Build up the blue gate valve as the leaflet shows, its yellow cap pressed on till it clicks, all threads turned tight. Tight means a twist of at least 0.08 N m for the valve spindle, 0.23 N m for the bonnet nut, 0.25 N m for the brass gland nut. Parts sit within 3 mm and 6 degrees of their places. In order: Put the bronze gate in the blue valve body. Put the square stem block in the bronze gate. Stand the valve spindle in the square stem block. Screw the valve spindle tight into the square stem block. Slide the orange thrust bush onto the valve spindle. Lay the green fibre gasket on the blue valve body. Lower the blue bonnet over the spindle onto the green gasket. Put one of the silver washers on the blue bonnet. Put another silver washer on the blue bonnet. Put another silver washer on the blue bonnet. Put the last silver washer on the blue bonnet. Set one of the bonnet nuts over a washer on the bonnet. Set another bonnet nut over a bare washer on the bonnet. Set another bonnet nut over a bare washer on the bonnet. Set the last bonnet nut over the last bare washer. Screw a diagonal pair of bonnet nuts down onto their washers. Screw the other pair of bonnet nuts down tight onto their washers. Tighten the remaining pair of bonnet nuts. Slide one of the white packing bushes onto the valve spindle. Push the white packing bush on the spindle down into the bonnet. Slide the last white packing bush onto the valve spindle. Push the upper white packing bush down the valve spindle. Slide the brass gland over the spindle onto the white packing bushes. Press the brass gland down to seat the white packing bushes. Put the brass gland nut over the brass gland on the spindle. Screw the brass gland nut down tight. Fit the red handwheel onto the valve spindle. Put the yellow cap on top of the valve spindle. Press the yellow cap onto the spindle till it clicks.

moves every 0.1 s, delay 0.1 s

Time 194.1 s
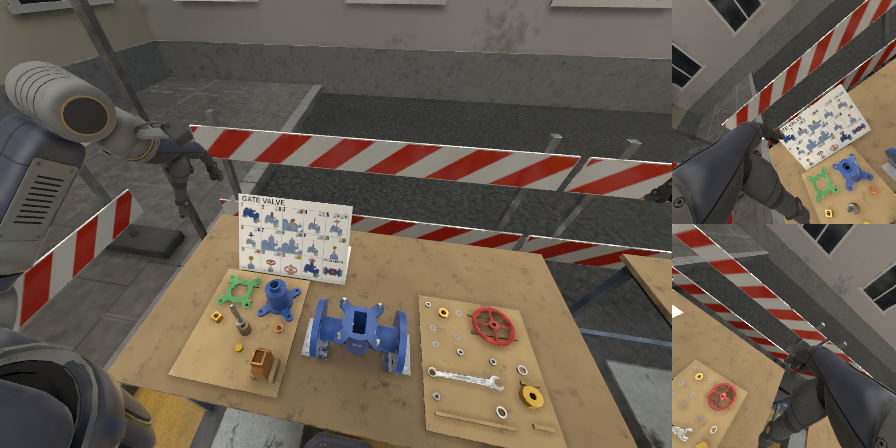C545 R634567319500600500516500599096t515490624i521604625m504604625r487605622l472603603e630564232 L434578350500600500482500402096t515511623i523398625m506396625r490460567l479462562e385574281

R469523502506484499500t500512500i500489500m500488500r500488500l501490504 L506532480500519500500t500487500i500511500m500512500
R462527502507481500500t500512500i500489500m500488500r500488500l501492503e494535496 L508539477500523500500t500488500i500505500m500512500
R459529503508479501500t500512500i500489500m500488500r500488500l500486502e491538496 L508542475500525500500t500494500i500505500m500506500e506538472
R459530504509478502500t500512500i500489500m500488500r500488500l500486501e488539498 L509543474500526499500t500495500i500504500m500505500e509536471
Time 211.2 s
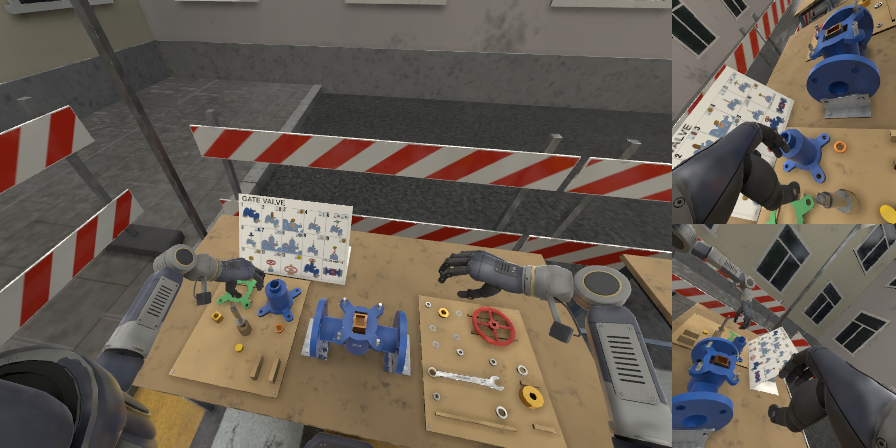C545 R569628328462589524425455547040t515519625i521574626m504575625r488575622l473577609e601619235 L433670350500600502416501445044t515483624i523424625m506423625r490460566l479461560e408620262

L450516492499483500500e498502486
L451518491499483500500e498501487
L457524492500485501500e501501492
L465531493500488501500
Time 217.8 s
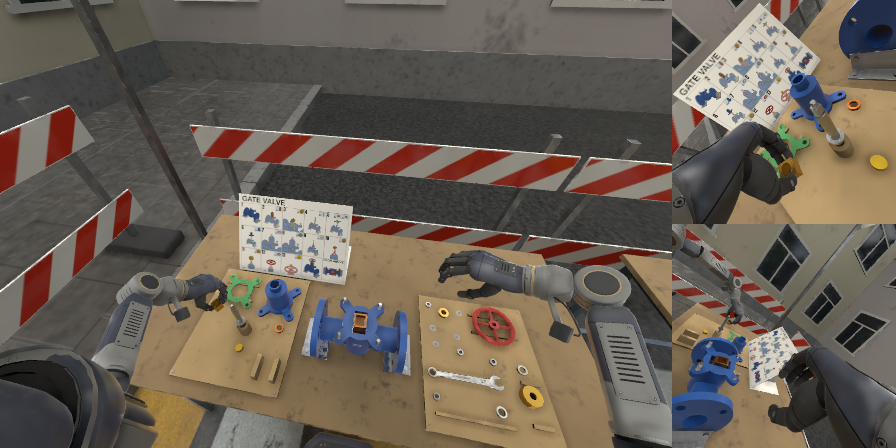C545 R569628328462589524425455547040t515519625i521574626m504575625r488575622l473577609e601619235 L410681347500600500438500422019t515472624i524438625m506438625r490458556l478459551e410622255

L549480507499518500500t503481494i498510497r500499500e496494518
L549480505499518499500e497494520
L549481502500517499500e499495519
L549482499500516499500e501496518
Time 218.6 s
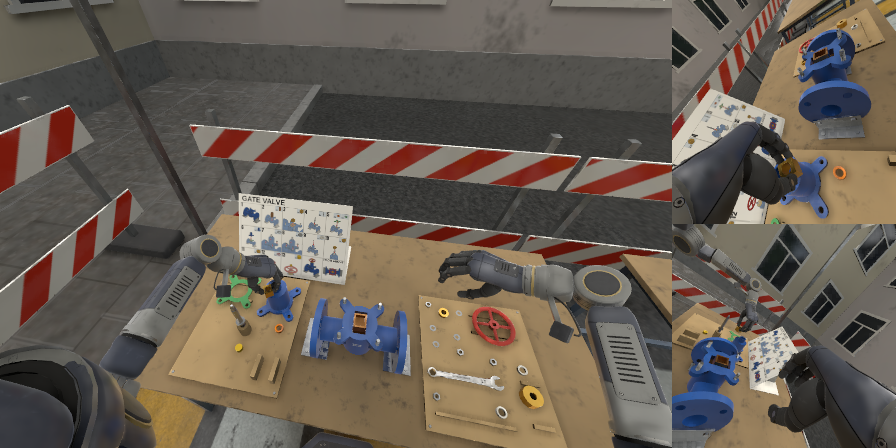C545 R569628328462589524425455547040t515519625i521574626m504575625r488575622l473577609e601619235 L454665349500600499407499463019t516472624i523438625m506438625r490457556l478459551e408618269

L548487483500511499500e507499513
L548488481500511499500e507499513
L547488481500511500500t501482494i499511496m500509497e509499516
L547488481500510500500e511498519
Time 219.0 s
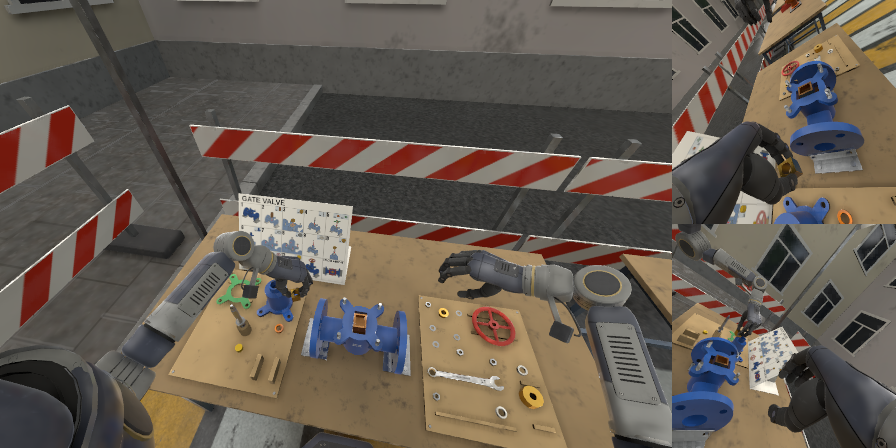C545 R569628328462589524425455547040t515519625i521574626m504575625r488575622l473577609e601619235 L475659341500600498402499480019t516472624i523438625m506438625r490457556l478459551e411618275

L547488481500510499500e513496521
L547488480500511499500
L548488480500511500500
L546488481499510500500
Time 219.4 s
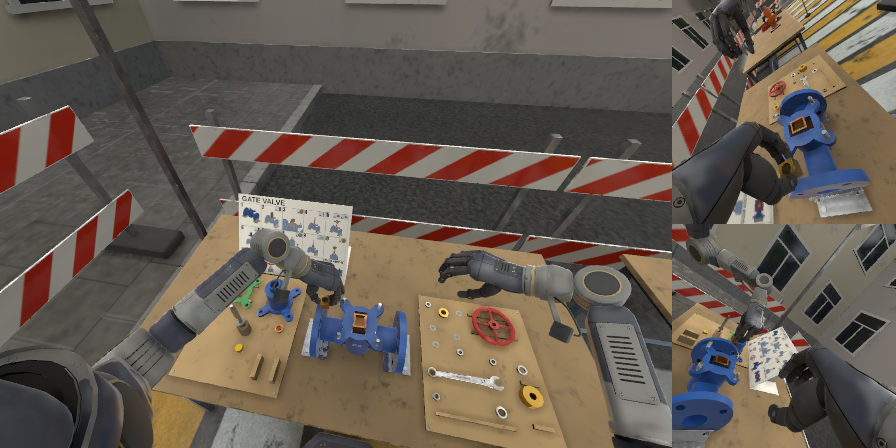C545 R569628328462589524425455547040t515519625i521574626m504575625r488575622l473577609e601619235 L497655333499600497400499496019t515472624i524439625m506438625r490457556l478459551e417617284

L541491483500509499500
L533497486500507499500
L520508491500505500500e512498510
L509517495e506502502
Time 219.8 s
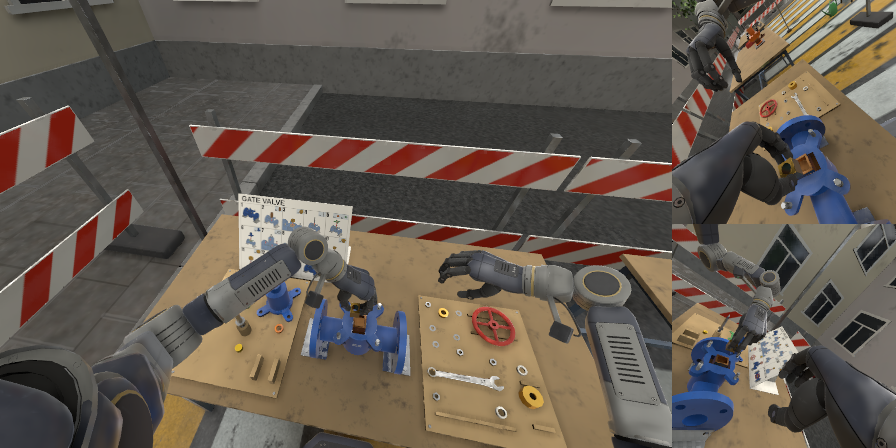C545 R569628328462589524425455547040t515519625i521574626m504575625r488575622l473577609e601619234 L515651326499600497401499510019t515472624i524439625m506438625r490457556l478459551e426615293

L502515498e503504497
L499508499
L499502499
hold
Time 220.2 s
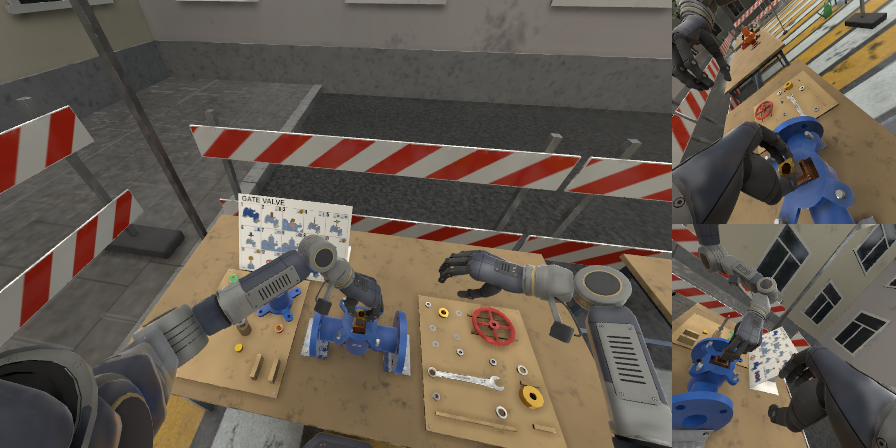C545 R569628328462589524425455547040t515519625i521574626m504575625r488575622l473577609e601619234 L518657325498600497401499512019t515472624i524439625m506438625r490457556l478459551e428616293

hold
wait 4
L498499499
hold
hold
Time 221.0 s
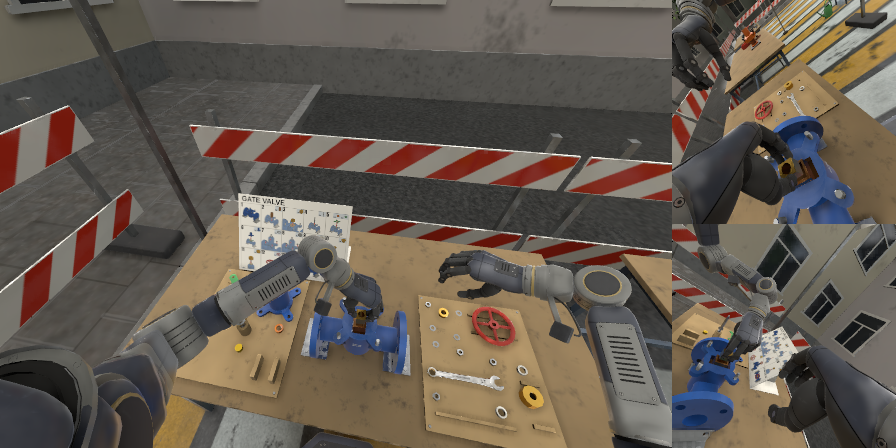C545 R569628328461589524425454547040t515519625i521574626m504575625r488575622l473577609e601619234 L518657325499600497401499512019t515472624i524439625m506438625r490457556l478459551e428616293

hold
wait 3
L500501500498500504500
L500503500496500508500
L501503501495500508500
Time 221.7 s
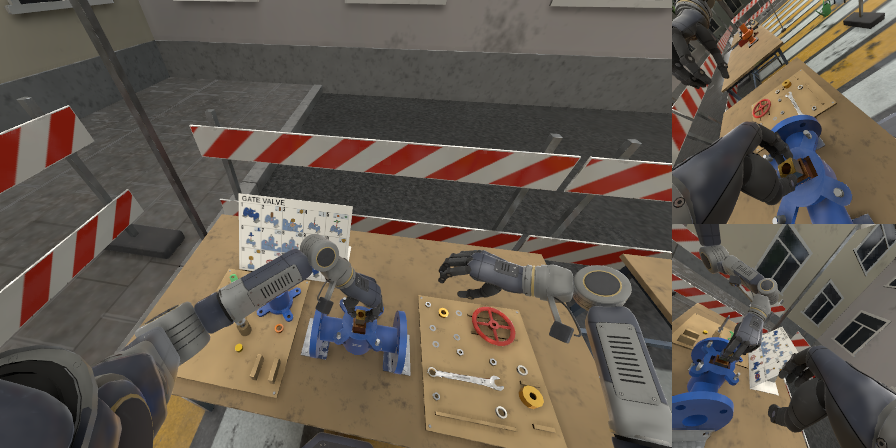C545 R569628328462589524425455547040t515519625i521574626m504575625r488575622l473577609e601619235 L518658325494600495401495512019t515472624i524439625m506438625r490457556l478459551e429615294

L502502501495500507500
L501502500497500504500
L500502499
hold
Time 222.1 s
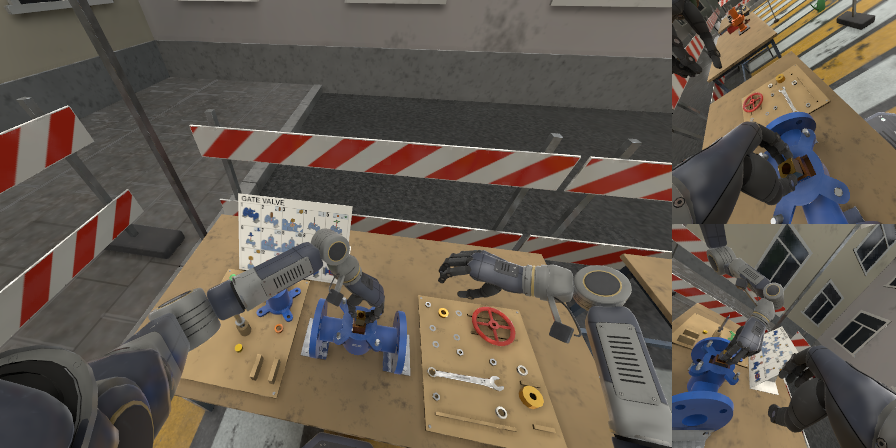C545 R569628328461589524425454547040t515519625i521574626m504575625r488575622l473577609e601619234 L518659325486598489402487513019t515472624i524439625m506438625r490457556l478459551e433612299

L499500499
L501500500501500499500
L502500501502500498500
L500500500503500497500
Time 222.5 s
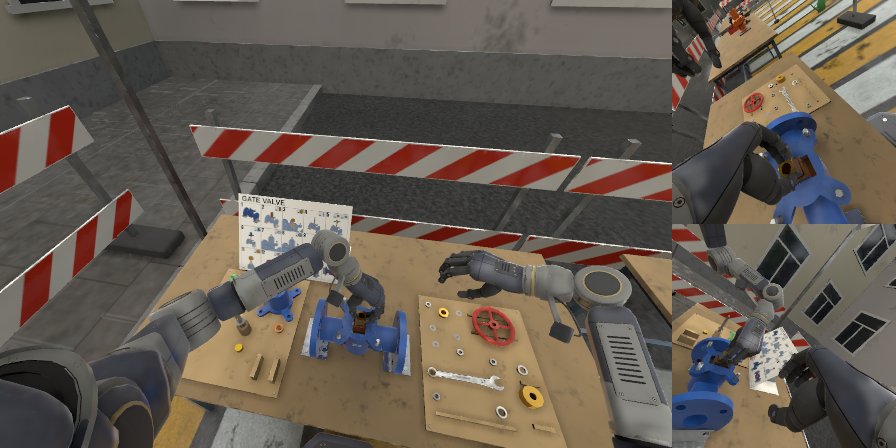C545 R569628328462589524425454547040t515519625i521574626m504575625r488575622l473577609e601619234 L518660326487599490402488513019t515472624i524439625m506438625r490457556l478459551e433612299

L498500499503500495500
L497501498504500494500
L497501498505500494500
L497501498504500495500
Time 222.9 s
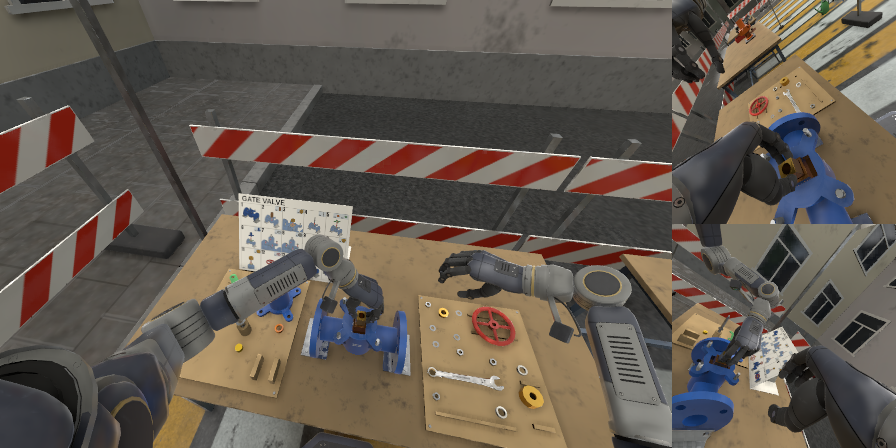C545 R569628328461589524425454547040t515519625i521574626m504575625r488575622l473577609e601619235 L518660325494600495401495513019t515472624i524439625m506438625r490457556l478459551e431615296

L498501498504500495500
L499501499
L499501499
L498502499
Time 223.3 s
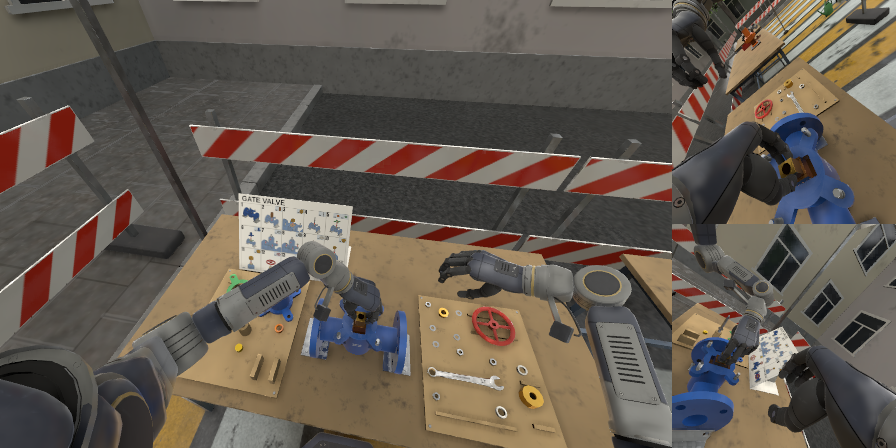C545 R569628328462589524425454547040t515519625i521574626m504575625r488575622l473577609e601619235 L518661325500600500401500513019t515472624i524439625m506438625r490457556l478459551e428618291

L498503499
L499503499
L499503499
hold
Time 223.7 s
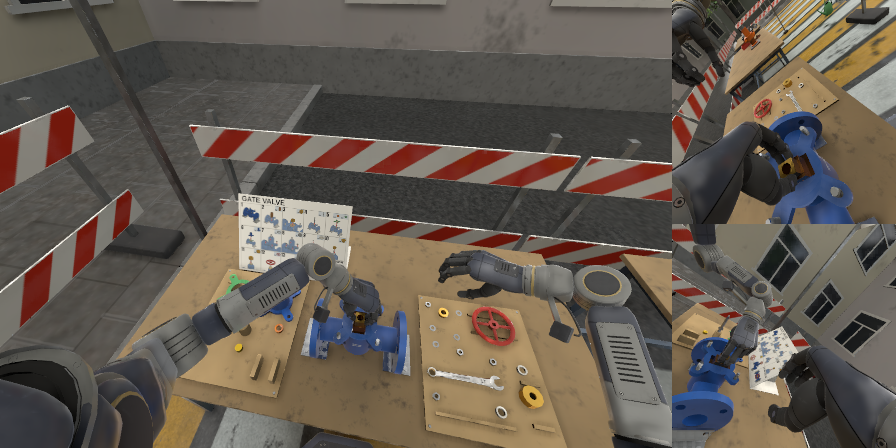C545 R569628328462589524425454547040t515519625i521574626m504575625r488575622l473577609e601619235 L517662325500600499401500513019t515472624i524439625m506438625r490457556l478459551e428618290

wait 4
Lt501490498i499505499m500505498
Lt500499500i500501500m500501500
Lt500501500i500499500m500498500
Lt500502500i500497500m500497500
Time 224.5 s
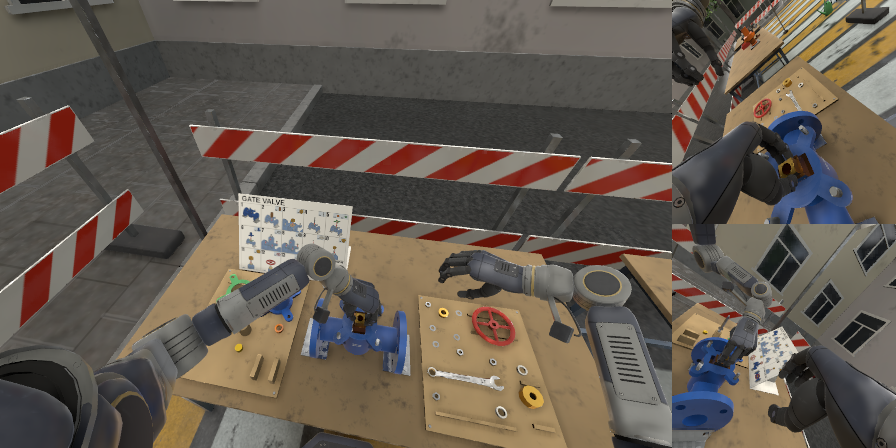C545 R569628328462589524425454547040t515519625i521574626m504575625r488575622l473577609e601619235 L517663325500600499401500513020t515473624i524438625m506438626r490457556l478459551e428618290

Lt500503500i500496500m500496500
Lt500507500i500491500m500490500r500501502l500501501
Lt500507500i500491500m500490500r500503503l501503503
Lt500503500i500493500r500502506l501502505
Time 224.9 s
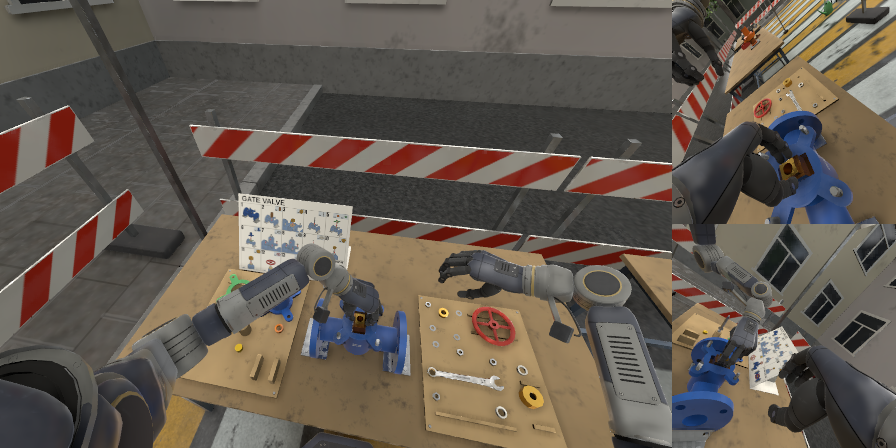C545 R569628328462589524425454547040t515519625i521574626m504575625r488575622l473577609e601619235 L517663325500600500401500512030t515477624i524433625m506433626r490458556l478459551e428618290

Lr500501504
Lr500500503l500500502
L500494499i500499500r500500502l500500502
L500484499r500500502e498493508
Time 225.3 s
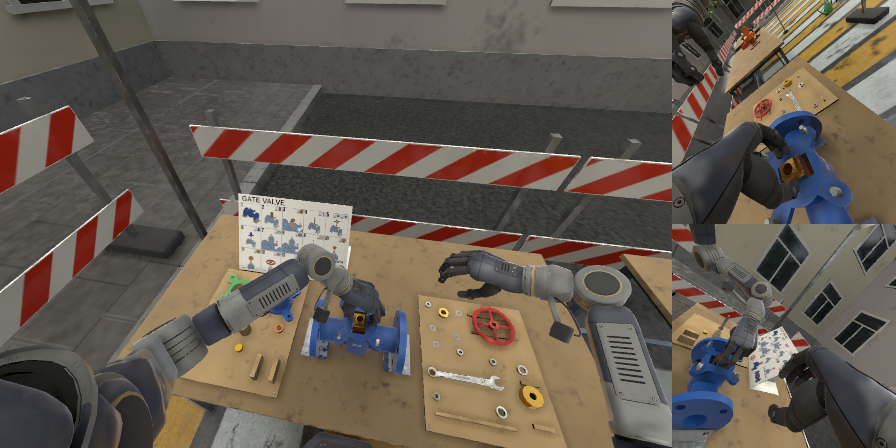C545 R569628328462589524425454547040t515519625i521574626m504575625r488575622l473577609e601619235 L517662325500600500401500512040t515481624i524426625m506425626r490460562l479461556e428618290

L499476499r500500502
L499473499r500500502l501500502
L499478499r500500502
L499487499r500500502
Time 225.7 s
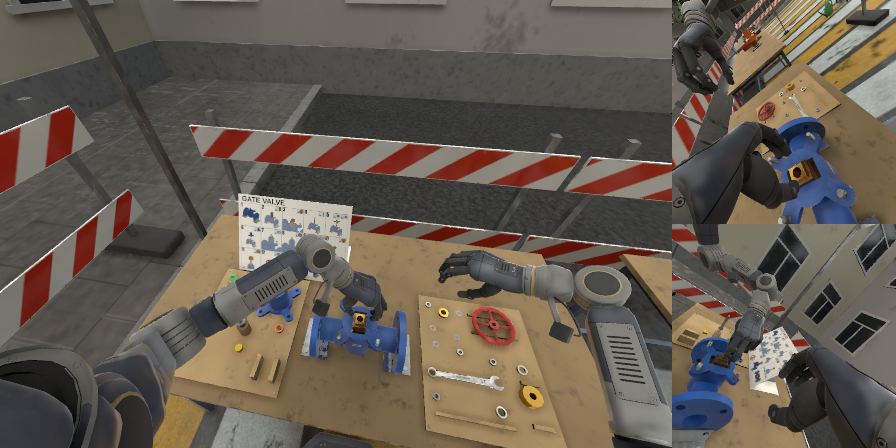C545 R569628328462589524425454547040t515519625i521574626m504575625r488575622l473577609e601619235 L518653325500600500401500512040t515481624i524426625m506425626r490460564l479461558e427615293

L499495499l500500501
hold
hold
hold
hold
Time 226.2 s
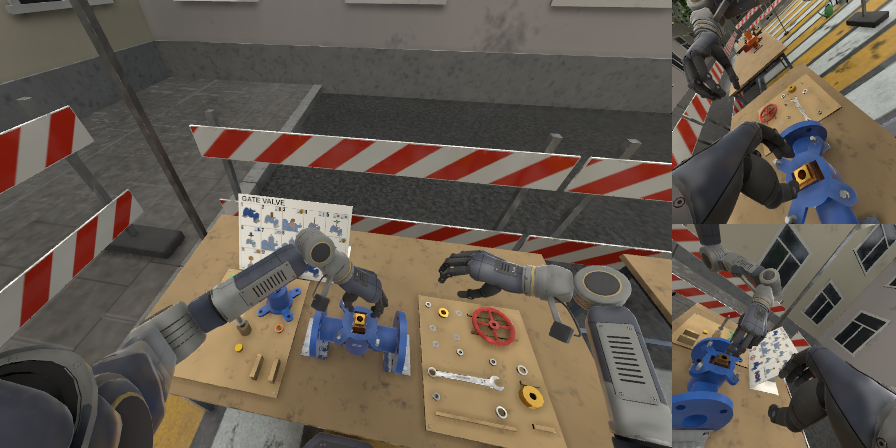C545 R569628328462589524425454547040t515519625i521574626m504575625r488575622l473577609e601619235 L517650325500600499401500512040t515481624i524426625m506425626r490460566l479461560e427615294

hold
Lt500501500i500498500m500501499
Lt500508502i499491502m499510495
Lt499519501i495480501m499522480
Lt500526499i495474498m500528461
Lt500523497i493479496m501519457
Lm501507473
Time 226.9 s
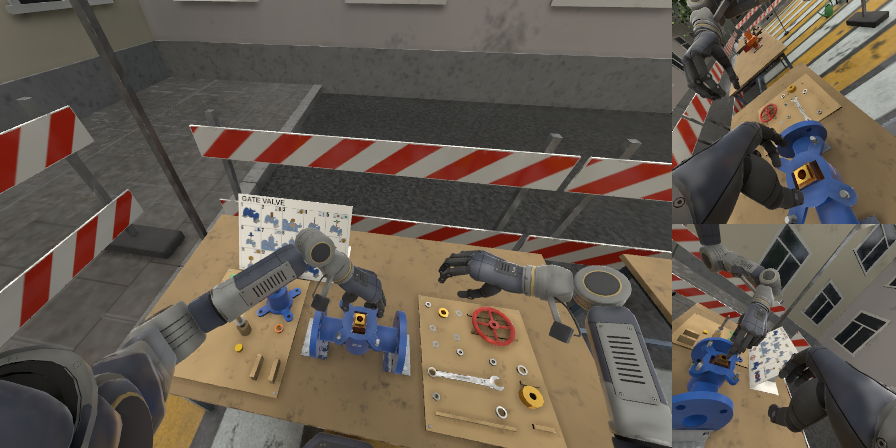C545 R569628328462589524425454547040t515519625i521574626m504575625r488575622l473577609e601619235 L517650325500600499401500512056t515498626i520406627m505449603r490460566l479461560e427615294

Li497496499
Lm500500496
hold
hold
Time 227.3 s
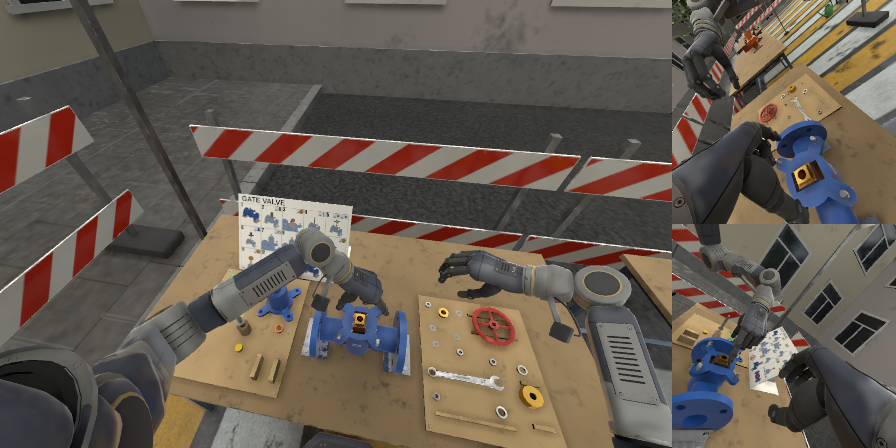C545 R569628328462589524425454547040t515519625i521574626m504575625r488575622l473577609e601619235 L517650325500600499401500512072t515512623i515394624m506456576r490460566l479461560e427615294

hold
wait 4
L489500501500499500500t500486502i500508502
L477501502500498500500t500483502i500511502
L465503503500497500500t500485501i500512501
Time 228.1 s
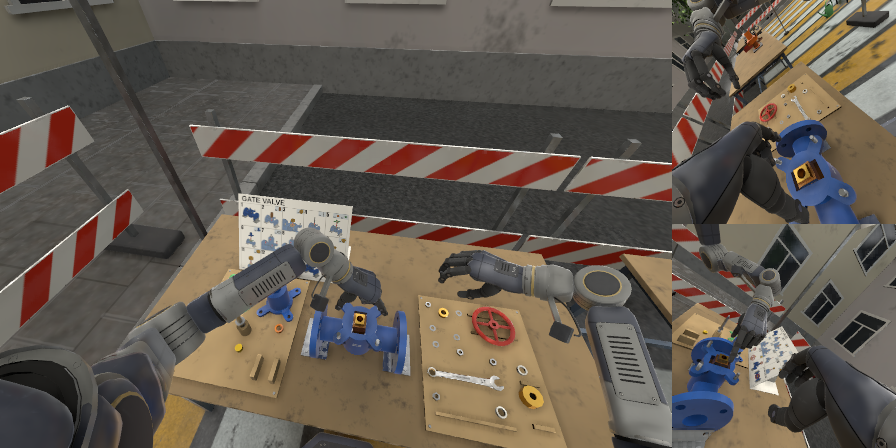C545 R569628328461589524425454547040t515519625i521574626m504575625r488575622l473577609e601619234 L516650325500600499401500512068t515509624i515396624m506456574r490460566l479461560e426615293

L456504504500496500500t500489500i500511500e476505476
L451505505500495500500t500489500i500510500e476503474
L449505505500495500500t500487500i500511500e479503472
L449505505500496500500t500489500i500511500e482503473
